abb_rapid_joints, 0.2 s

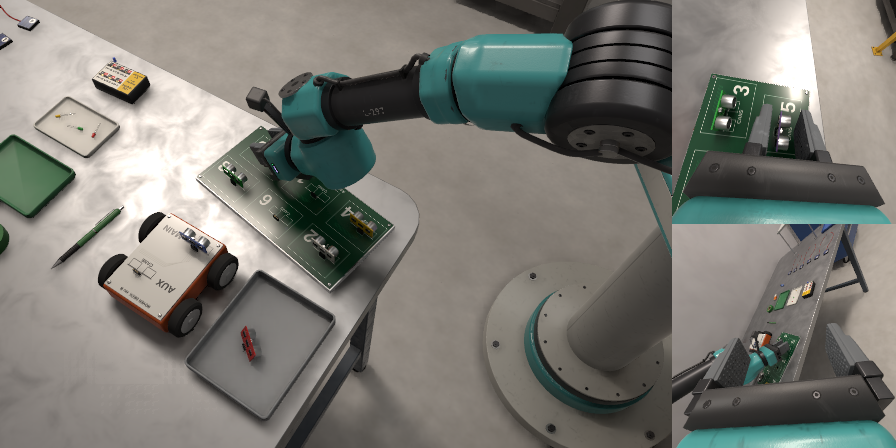R joints 24 15 135 151 50 29, 548 -321 280, 98 6 -20, -7 -83 -56, 94. L joints -19 67 71 63 8 86, 776 -127 49, 55 -57 -61, -72 -70 0, 30. Camera 706 459 783, -3 -51 -86, -100 6 0
T_ROB_R: MoveAbsJ [23.7,14.5,135.2,150.7,50.4,28.8], vmax, fine, tool0;
T_ROB_R: g_MoveTo 94.0;
T_ROB_L: MoveAbsJ [-19.2,66.6,70.6,63.3,8.1,86.3], vmax, fine, tool0;
T_ROB_L: g_MoveTo 30.0;

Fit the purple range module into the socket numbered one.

T_ROB_L: g_MoveTo 0.3;
